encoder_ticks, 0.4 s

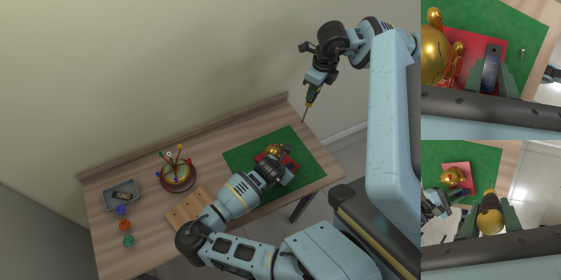R joints 131 15 -84 80 -77 102 -137, 522 -48 1086, -2 0 -100, 41 -91 -1, 33. L joints 78 47 -74 125 -121 56 -1, 416 69 826, 20 -57 -80, -96 -28 -4, 25. Torso joints 407. Base. Camera 85 445 1769, 51 -15 -84, -38 -92 -7
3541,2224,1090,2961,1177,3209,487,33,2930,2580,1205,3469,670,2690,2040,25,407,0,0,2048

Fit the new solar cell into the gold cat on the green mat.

3541,2224,1091,2961,1177,3209,487,15,2935,2574,1204,3458,688,2698,2035,19,407,0,0,2048
